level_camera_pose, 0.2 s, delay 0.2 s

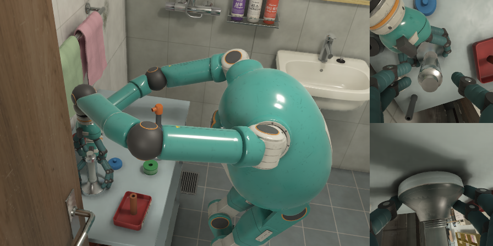R -261 986 915, 5 71 -70, 100 -8 -2, 78, tips 0 -51 145, 12 51 146, -12 38 146. L -256 848 919, 0 100 1, 83 1 -55, 58, tips 0 38 146, 12 -37 147, -12 -37 147. Base. Camera 1766, 4 60 80, 100 -6 0
R435746479505571430600492498078t500500500i500500500m500500500 L436712480500600501583501445058t500500500i500500500m500500500 B500500500

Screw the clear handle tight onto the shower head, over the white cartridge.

R435746479504571430600492498108t500489500i500511500m500524499 L440697480500600501587501451059m500499500
